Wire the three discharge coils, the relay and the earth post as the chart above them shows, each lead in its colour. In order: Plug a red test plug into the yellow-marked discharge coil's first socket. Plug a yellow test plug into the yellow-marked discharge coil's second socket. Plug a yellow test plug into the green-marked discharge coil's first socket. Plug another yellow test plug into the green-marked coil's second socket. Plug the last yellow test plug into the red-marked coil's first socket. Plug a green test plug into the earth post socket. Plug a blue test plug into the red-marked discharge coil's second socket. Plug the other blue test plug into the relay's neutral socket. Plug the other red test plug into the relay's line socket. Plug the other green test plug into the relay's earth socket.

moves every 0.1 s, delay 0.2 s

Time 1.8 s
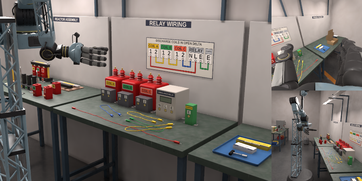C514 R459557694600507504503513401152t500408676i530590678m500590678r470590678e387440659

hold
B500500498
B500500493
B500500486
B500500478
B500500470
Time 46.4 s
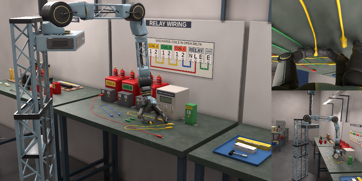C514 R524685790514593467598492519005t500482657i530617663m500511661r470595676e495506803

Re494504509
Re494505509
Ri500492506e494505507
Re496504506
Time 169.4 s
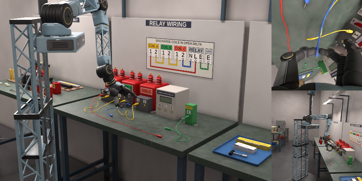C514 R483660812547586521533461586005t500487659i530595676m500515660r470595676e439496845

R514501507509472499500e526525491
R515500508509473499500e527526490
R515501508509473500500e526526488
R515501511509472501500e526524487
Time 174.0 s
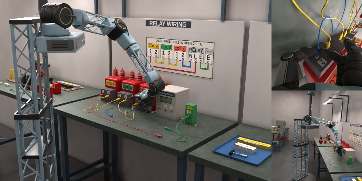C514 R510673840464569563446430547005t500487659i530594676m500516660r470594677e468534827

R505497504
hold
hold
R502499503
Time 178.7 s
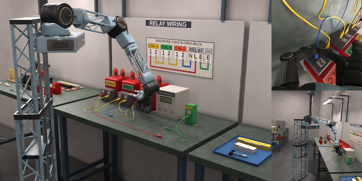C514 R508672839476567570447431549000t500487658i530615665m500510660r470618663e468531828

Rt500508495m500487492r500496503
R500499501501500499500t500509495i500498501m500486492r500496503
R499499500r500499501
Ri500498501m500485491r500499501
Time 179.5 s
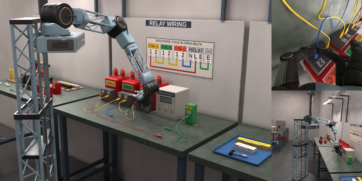C514 R508672839476567570446431548000t500487658i530610668m500509660r470614666e468531828

Ri500499501m500481488r500498501
Rt500513492i500498501m500481487r500496502
R500500500t500510494i500501499m500485490r500499500
Rt500500497i500509494m500497495r500506495
Rt500492499i500515489m500509499r500510492
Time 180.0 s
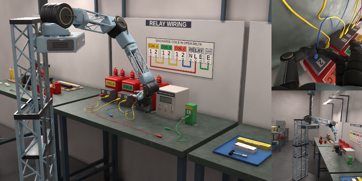C514 R508672839476567570446431548000t500487658i530608669m500509660r470612667e468531828

R501499500t500490500i500514490m500512500r500509493
Rt500489502m500513502r500506495
R501498499t500494501m500506501r500504497
R500496497t500498500
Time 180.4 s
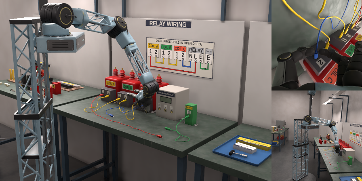C514 R508672839476567570446431548015t500480657i530623658m500518659r470622659e468531828

R499491493
R496485490499503500500
R492480488498506499500
R486477490496512497500
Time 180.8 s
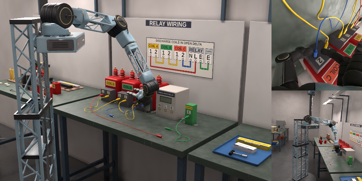C514 R508669837477567570447431549022t500476658i530625657m500522660r470625657e468528828

R480476492495517496500e475464521
R475480496493522495500
R471486500491525495500
R470492502490527495500
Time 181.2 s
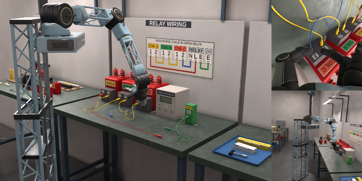C514 R501660833497573568456438565022t500476658i530625657m500522660r470625657e459514836

R470495503490528496500e449468524
R470498503489528497500e445472522
R469499503489528498500e442473520
R469500503489528499500e443475516
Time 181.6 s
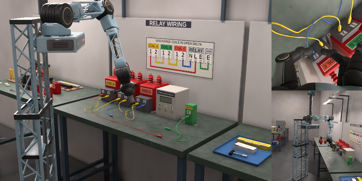C514 R490657834525581553483450585022t500476658i530625657m500522660r470625657e440500845

R470500503489528500500e444475513
R470500503488528502500e446477509
R470501503488528503500e448480507
R470501504489528503500e451483505
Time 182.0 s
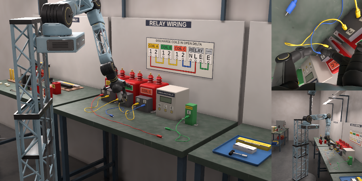C514 R478657834540588527518464591022t500476658i530625657m500522660r470625657e419490850

R470502504490528504500e457490503
R470503504490528506500
R471506505491528507500
R473510505492527507500
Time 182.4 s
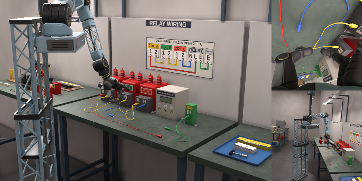C514 R467658834541591501550477583022t500476658i530625657m500522660r470625657e406486851

R475514504493524507500
R480516503494519506500
R485517502496514505500
R491515501498509503500
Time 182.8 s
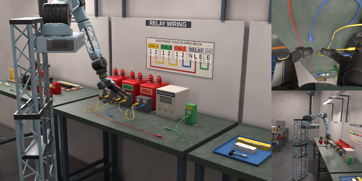C514 R455663834527593477580492559022t500476658i530625657m500522660r470625657e395489853

R497511500
R499506501500501501500
hold
hold
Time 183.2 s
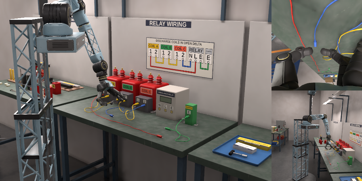C514 R452668835522594473585495552022t500476658i530625657m500522660r470625657e396494853

R502504497501501500500
R504510493
R506520487500501499500
R508527485500501499500
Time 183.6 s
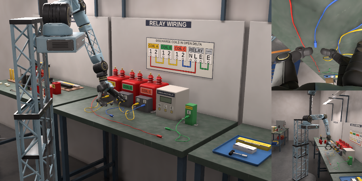C514 R452669834522594473586495552022t500476658i530625657m500522660r470625657e397494853

R507530486501502499500
R506527490
R503521494
R501515498
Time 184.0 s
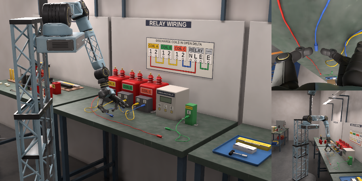C514 R456681828522594473587494550022t500476658i530625657m500522660r470625657e403506854

R499509500
R500505500
hold
Rt500499502
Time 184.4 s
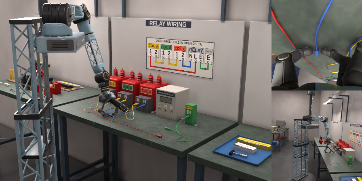C514 R455685827522594473587494550021t500477656i530625657m500522660r470625657e404510854

Rt500499503
hold
R501503500t500500502m500498500
R502501499t500503501m500495500
R503500497
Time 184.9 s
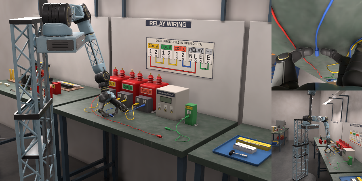C514 R455685827521594473587495550021t500477656i530625657m500522660r470625657e405510854

R503502497t500503501m500495500
R501505498t500503501m500495500
Rm500495500
R501505500t500498502m500499500
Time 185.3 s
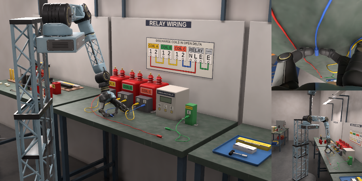C514 R456685827521594473587495550012t500481656i530625657m500516660r470625657e406510854

Rt500505498i500497502m500488493r500497503
Rt500513493i500494505m500476484r500493506
Rt500519489i500493506m500468476r500493506
Rt500519490i500493506r500492506
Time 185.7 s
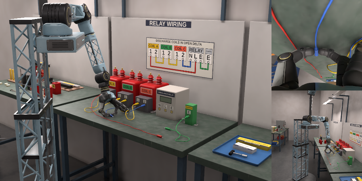C514 R456686827521594473587495550007t500482655i530624657m500513658r470624658e406510854

Rt500519490i500492506m500468477r500492506
Rt500520489i500492506m500468476r500492506
Ri500492506m500467476r500492505
Rr500492505
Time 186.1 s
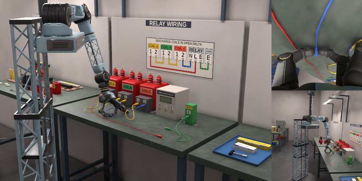C514 R456685827522594474587494550006t500483655i530621660m500512659r470614666e406510854

Rt500521489i500492506m500467475r500492505
Rr500492505
hold
R501502499
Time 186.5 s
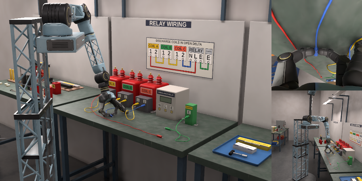C514 R456685827522594474587493550006t500483656i530620661m500512660r470604672e405510854

R501499499
R502492498499499500500t500521487i500492506m500466473r500499500
R502482496499498500500
R503470493500495500500t500520487i500492505m500467474r500498501
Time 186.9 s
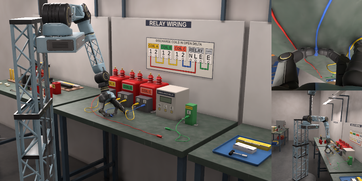C514 R456685827523594474586493550006t500484657i530618662m500513660r470600675e405509854

R505461490501492499500t500517490i500492505m500471479r500495502
R509456483501488498500t500514493i500492505m500475484r500493503
R513455478501484498500t500511495i500492505m500480488
R518461475502480497500t500513493i500492504m500476485
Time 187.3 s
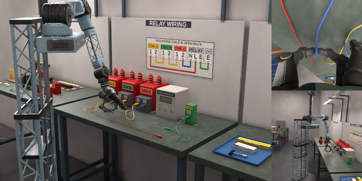C514 R458672824526594477582492557006t500484657i530607670m500513661r470596676e407494853

R522470473502477497500t500516491i500491504m500473482
R524481472503474497500t500518489i500492504m500470479r500501499
R526489474503473497500t500520487m500468475r500502499
R529496476504472498500t500522485i500498501m500465472
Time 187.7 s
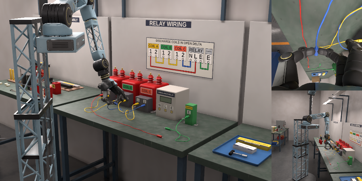C514 R466657814534593489561487578005t500484658i530597675m500512661r470592678e417483849

R531499479504472498500
R533500482505473498500
R535501485505472499500
R537500488505472500500e546521485
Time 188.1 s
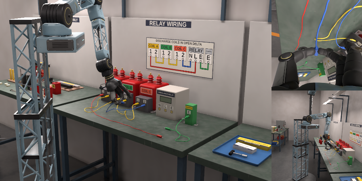C514 R478655805537592509525481595005t500484658i530594677m500512661r470594677e433488846

R540500490505472500500
R541501494505473500500
R543502497505472501500
R545504500505472501500e543518477
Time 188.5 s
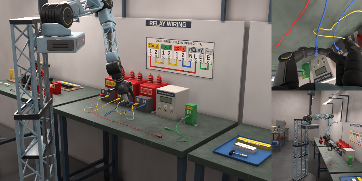C514 R490655802531591526491475596005t500484658i530594677m500512661r470594677e447494842

R547508502505473502500e540520477
R546514507504474502500e535526478
R545519510504476502500
R541523513503480502500
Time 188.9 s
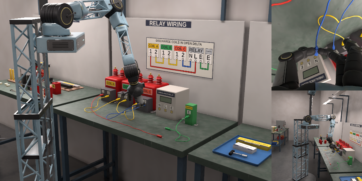C514 R510658803513589543452468581005t500484658i530594677m500512661r470594677e468504830

R536524514502485502500
R527521515501491501500e512526489
R519517514501496500500e503520496
R511511511e501512498
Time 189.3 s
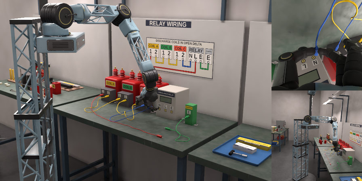C514 R526667808498588548433463564005t500484658i530594677m500512661r470594677e477515823

R506506507
R503502503t500520486m500467473
Rt500517488i500497501m500471478r500496501
R500500500t500514491i500492503m500475483r500493503
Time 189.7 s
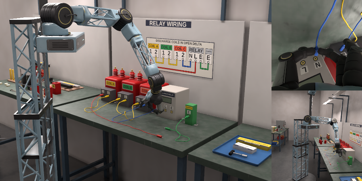C514 R530671812497587549432462563005t500484658i530594677m500512661r470594677e477519822

Rt500511493i500494502m500480487r500494502
Rt500510494i500499500m500481488r500499500
Ri500504499r500503499
Ri500505498r500505498
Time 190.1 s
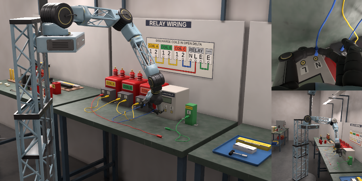C514 R530672812497587549432463563005t500484658i530588679m500512661r470588679e477519822

hold
hold
R503499502i500502499r500502499
R507498505499500501500
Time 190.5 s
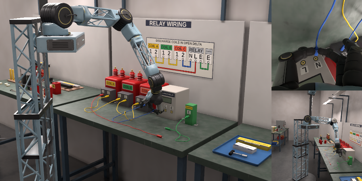C514 R530672812497587549432463563005t500484658i530592677m500512661r470592677e477519822

R508498506
R507499506499499501500
R504501506
R504502506
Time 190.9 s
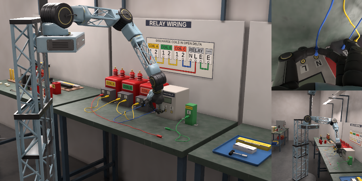C514 R533671814496588548432462563005t500484658i530594676m500512661r470593676e477519822

R503502505
R503502504
R502501503
R502501503
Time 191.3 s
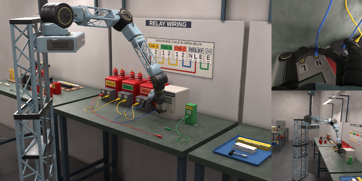C514 R534672817496588548432462563005t500484658i530594676m500512661r470594676e477519822

R502500503t500512493i500501500m500480487r500501500
R502500502t500514491m500477484
Rt500516490m500473481
Rt500518488m500471478
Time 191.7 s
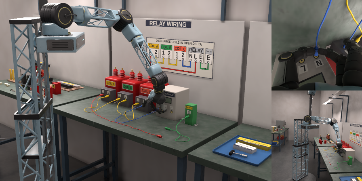C514 R534672817496588548432462563005t500484658i530595676m500512661r470595676e477520822

Rt500521486m500466474
R503499503t500522485m500465472
R504499504
hold
hold
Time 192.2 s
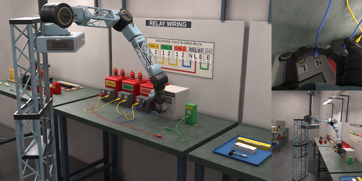C514 R535672818496588548432462563005t500484658i530595676m500512661r470595676e477520822

R502500502
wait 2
R502499502t500520486m500468475
Rt500509495m500483491
R502499501t500499500m500499500
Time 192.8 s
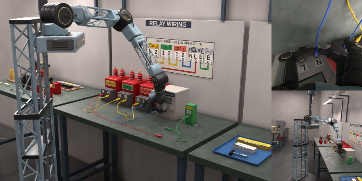C514 R535672818496588548432462563005t500484658i530595676m500512661r470595676e477519822

Rm500501500
R499500499t500499500
R496500497500500499500t500499500m500501500
R493501494501500499500t500498500m500501500
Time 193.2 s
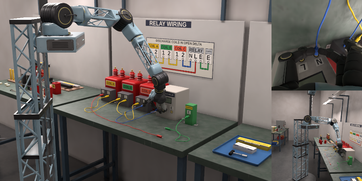C514 R536672818496588548432462563007t500483658i530595676m500513662r470595676e478519822

R491502492502500499500t500495500i500505497m500505499r500505497
R492503493t500495500i500516491r500516491
R494503496501500499500t500497500i500517491m500503499r500517491
R496502499t500501500i500520487m500500499r500516490
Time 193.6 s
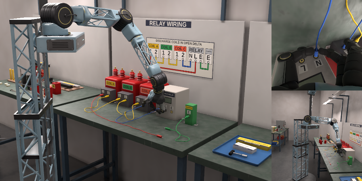C514 R533672816497587549431462562014t500480658i530597675m500517661r470597675e478519822

Ri500515489r500514490
Ri500511492r500512491
hold
Rt500502500i500503498m500498500r500504496
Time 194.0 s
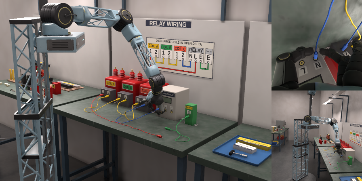C514 R532673815498587550431463562016t500479658i530620660m500518660r470619662e478520822

R501500500t500505500m500495500
Rm500495500r500501499
R501500500t500504500m500495500
Rt500504500m500495500
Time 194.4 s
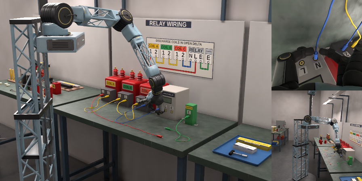C514 R532673815498587550431463562010t500482658i530624658m500515660r470624657e478520822

Rm500495500
Rt500499500m500498500
R501500502t500508495i500499500m500486492r500497503
R503500504t500516489i500496503m500474481r500493506
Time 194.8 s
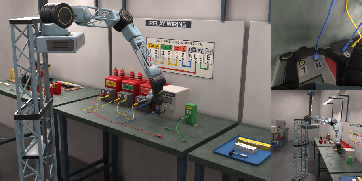C514 R532673815498587549431463562002t500485658i530623658m500511661r470625657e478520822

R504500505t500522485i500493506m500467473r500493506
R506499506i500494505r500492506
R507499508i500495504m500468475r500492506
R508499509i500495503r500492506
